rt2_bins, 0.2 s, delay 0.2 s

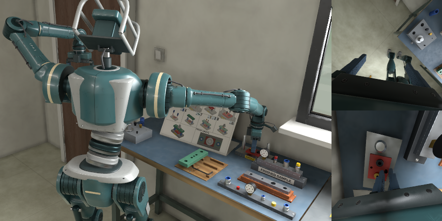R 378 -647 856, -1 0 -100, -100 8 1, 13. L 365 268 1160, 0 0 -100, 0 -100 0, 110. Base. Camera -1137 -439 1597, 92 15 -36, 18 -98 5

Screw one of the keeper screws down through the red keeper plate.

0 129 128 126 128 129 198 224 128 128 128 128 128 128 0 128 128 128
